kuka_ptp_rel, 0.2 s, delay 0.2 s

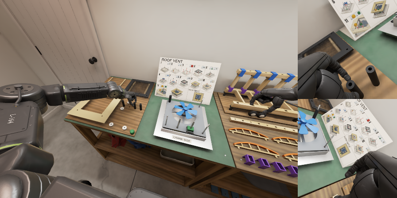R joints 105 73 -95 92 106 -64 -18, 541 -362 226, -1 0 -100, 82 58 0, 24, tips 13 14 105, 13 65 106, 5 37 62, -8 33 56, -18 32 50. L joints 93 60 -112 99 74 -33 45, 571 245 61, -4 -25 -97, -99 13 0, 13, tips 12 -21 105, 13 -58 105, 5 -37 62, -8 -34 56, -18 -33 50. Torso joints 728. Base. Camera 134 21 544, 71 19 -68, 26 -97 0

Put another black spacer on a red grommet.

R: GRIP(24.4)
L: PTP_REL {A1 -0.23, A2 -0.15, A3 -0.02, A4 -0.14, A5 -0.24, A6 0.18, A7 0.20}
L: GRIP(4.0)
L: SET_thumb({thumb_x 0.1, thumb_y -7.1, thumb_z 0.1})
L: SET_index({index_x -0.2, index_y 4.7, index_z 0.3})
